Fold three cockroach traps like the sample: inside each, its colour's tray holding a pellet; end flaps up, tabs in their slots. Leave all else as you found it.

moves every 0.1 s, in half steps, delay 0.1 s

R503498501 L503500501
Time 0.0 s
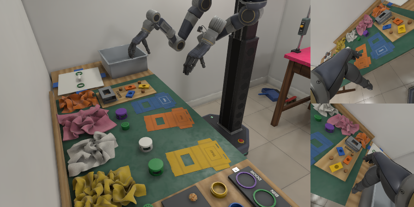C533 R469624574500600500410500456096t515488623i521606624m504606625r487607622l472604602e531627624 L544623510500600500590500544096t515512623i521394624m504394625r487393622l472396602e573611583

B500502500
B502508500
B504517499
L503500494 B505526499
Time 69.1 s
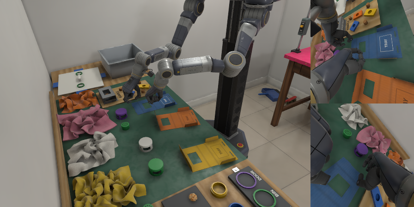C533 R459664502505600504420506441013t517527607i517566608m506544574r490540566l479539560e520625580 L494660483517597486576478439000t533422595i529390621m505460564r490463559l478462554e581604474

R503538501 L498544504
R503536501500500500500 L503532498
R504530502 L510528497
R503522501 L515536494
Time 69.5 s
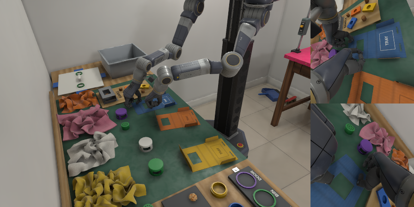C533 R460672502506600504420507441013t517527607i517566608m506544574r490540566l479539560e521625581 L493667483516598487576479439000t533422595i529390621m505460564r490463559l478462554e579605477

R500516500 L513536495i499501501
R498510501 Li499502501
R502506503 Li499502502
R509506507 Li499504502
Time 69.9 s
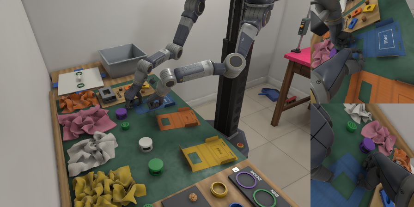C533 R460674502505600504420506441012t517528607i517566607m506544574r490540566l479539560e522625581 L494669482513599490577484438000t533422595i530386619m505460564r490463559l478462554e581607477

R514506508 Li498504502
R515504510t501499500i500500501 Li498506503
R511502507
R507502505 Li497507503
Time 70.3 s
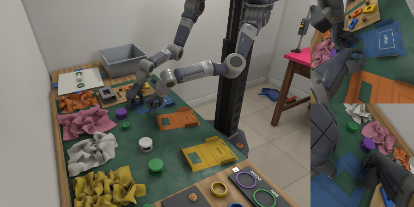C533 R462674503504600503419505441015t517527607i517571609m506544574r490540566l479539560e523627582 L494669482512599490577484438000t533422595i530387620m505460564r490463559l478462554e582607477

R505502504i501494499
R505500504i501493498 Li497507502
R505498504i501492498
R505494504i502491497 Li496506502
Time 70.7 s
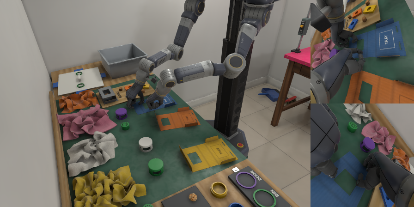C533 R463673503505600504419506441016t518527607i516572610m506544574r490540566l479539560e524627582 L494669482512599490577485438000t533422595i530388621m505460564r490463559l478462554e582607477

R505492504i502490496 Li496507503
R507488505i502489496 Li496508503
R513484506i502488495
R519484509i502488495
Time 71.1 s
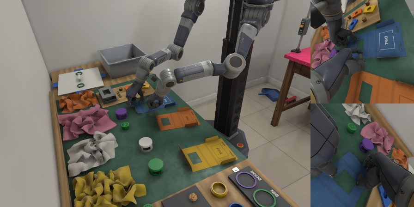C533 R463670503505600504419506441016t518527607i516571610m506544574r490540566l479539560e524627583 L494668483512599490576485437000t533422595i530388621m505460564r490463559l478462554e582607477

R528488512i502487494 Li496508503
R535496516 Li495508503
R540506521i502489496 Li495509503
R537514524e514518524
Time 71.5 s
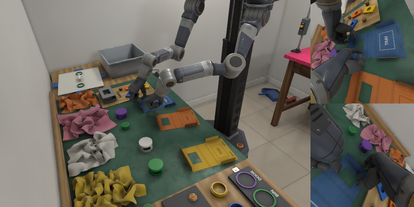C533 R468666505505600503419505441010t518527607i519561603m506543574r490540566l479539560e526629585 L494668483512599490576485437000t533422595i529389621m505460564r490463559l478462554e581607477

R528518523i500499502
R523520519i499502503 Li497510503
R518526515i499504504 Li497510503
R513528511i499505503 Li497510503
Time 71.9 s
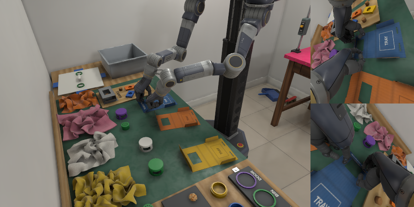C533 R474669509505600504420506441009t518527607i519558604m506544574r490540566l479539560e530633590 L494668483512599490576485437000t533422595i528389621m505460564r490463559l478462554e581607477

R506502506i499506503
R496470500i498507503 L508526498i497511504
R487446498i498506502 L499506503
R486438499 L490484511
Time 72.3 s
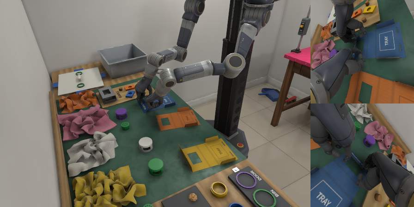C533 R475667510505600504420506441013t518527607i517565608m506544574r490540566l479539560e531634591 L494668483513599490576484437000t533422595i529390621m505460564r490463559l478462554e581607477

R491436501i500501500 L492470510
R499444503 L499462505i500501500
R504464502500500500500i500499500 L504474502i502493498
L505490501i503491497
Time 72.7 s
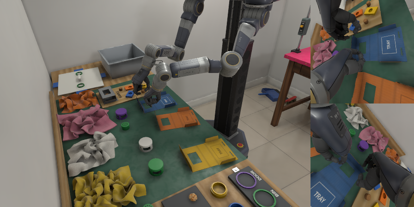C533 R473655510505600504420507441014t518527607i517568608m506544574r490540566l479539560e527631588 L492663484517598486576478439000t533422595i526399624m505460564r490463559l478462554e578604476

R503500501
hold
hold
hold
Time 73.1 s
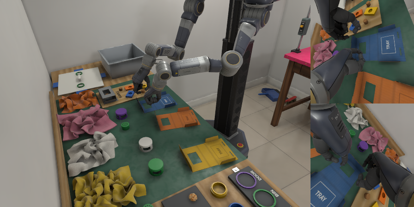C533 R473655510506600504420507441014t518527607i517567608m506544574r490540566l479539560e527631587 L492662484518597486576477439000t533422595i529391621m505460564r490463559l478462554e578604476

Rt500500501i500501502
Rt500494508i498508510
Rt501484516i497523516
Rt500469516i498531513
Rt497470509i500526506
Rt499478501
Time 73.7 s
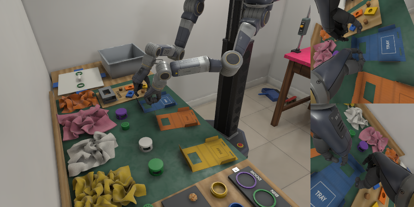C533 R473655510506600504420507441041t519511622i514589624m506544574r490540566l479539560e527631587 L492662484517597486576477439000t533422595i529390621m505460564r490463559l478462554e578604476

Rt498490498i501505499
Ri501503499
Rt498497499i500503499
Rt499498500
